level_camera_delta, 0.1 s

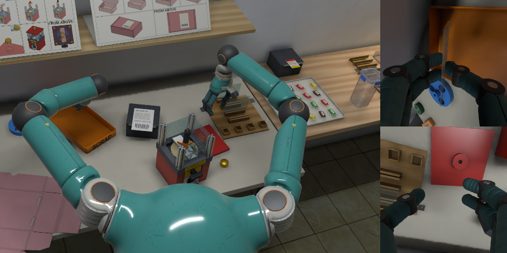R 233 1153 1265, -1 100 0, -78 -1 -62, 47, tips 0 -33 145, 12 32 147, -12 32 147. L -305 1215 1303, -50 74 44, 56 67 -49, 0, tips 0 8 145, 12 -7 146, -12 -7 147. Base. Camera 1318, 8 70 70, 99 -12 0

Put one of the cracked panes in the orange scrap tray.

R500500500500500500499t500500500i500500500m500500500 L493523506500500500500t500485493i500512494m500512495 B500500500
